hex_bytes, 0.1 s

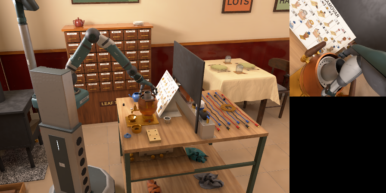R 16 750 1601, 4 100 -8, 96 -1 29, 96, tips 15 -17 121, 21 105 124, 4 110 123. Base. Camera 974, 0 43 90, 100 1 0

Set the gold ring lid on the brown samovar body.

7EB7F2781800800800000800800800800800800800800800800800800
